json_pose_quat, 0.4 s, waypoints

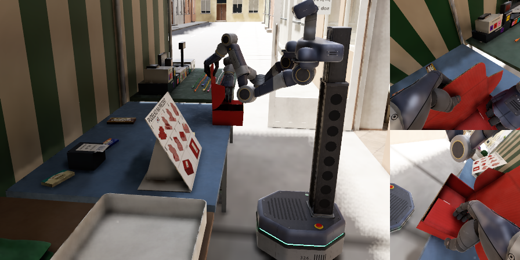R 437 -144 897, -1 -3 -100, 11 99 -3, 58, tips 15 11 125, 21 84 125, 4 83 125, -12 83 122, -28 85 109. L 537 -45 1058, -8 -26 -96, -98 19 3, 0, tips 17 -42 123, 21 -54 126, 4 -51 124, -12 -49 122, -27 -48 109. Base. Camera 412 1985 1398, 11 -94 -31, -99 -11 -1
{"right": {"position": [0.437, -0.144, 0.897], "rotation": [0.003, -0.053, -0.998, 0.015], "gripper": 0.058, "thumb": [0.015, 0.011, 0.125], "index": [0.021, 0.084, 0.125], "middle": [0.004, 0.083, 0.125], "ring": [-0.012, 0.083, 0.122], "little": [-0.028, 0.085, 0.109]}, "left": {"position": [0.537, -0.045, 1.058], "rotation": [0.114, 0.631, -0.764, 0.077], "gripper": 0.000, "thumb": [0.017, -0.042, 0.123], "index": [0.021, -0.054, 0.126], "middle": [0.004, -0.051, 0.124], "ring": [-0.012, -0.049, 0.122], "little": [-0.027, -0.048, 0.109]}, "base": [0.000, 0.000, 0.000]}

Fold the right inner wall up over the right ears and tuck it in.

{"right": {"position": [0.439, -0.148, 0.879], "rotation": [0.001, -0.043, -0.998, 0.050], "index": [0.021, 0.083, 0.125], "ring": [-0.013, 0.083, 0.122], "little": [-0.028, 0.086, 0.109]}, "left": {"position": [0.536, -0.045, 1.050], "rotation": [0.117, 0.632, -0.763, 0.070], "thumb": [0.008, -0.068, 0.109], "index": [0.019, -0.033, 0.116], "middle": [0.004, -0.044, 0.120], "ring": [-0.012, -0.046, 0.121]}}
